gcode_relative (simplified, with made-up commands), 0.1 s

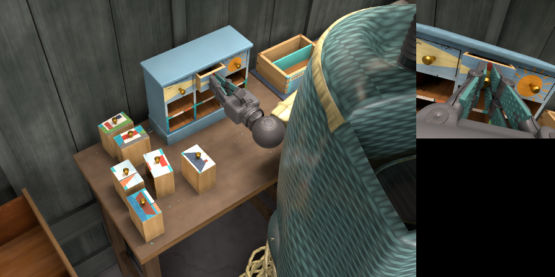R 544 172 1018, 93 37 1, 37 -93 0, 9. Camera -401 429 1899, 64 -16 -75, -23 -97 0

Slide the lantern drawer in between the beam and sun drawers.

G91 G1 X5.3 Y2.2 Z-0.6 A0.0 B0.0 C0.0 S0.0
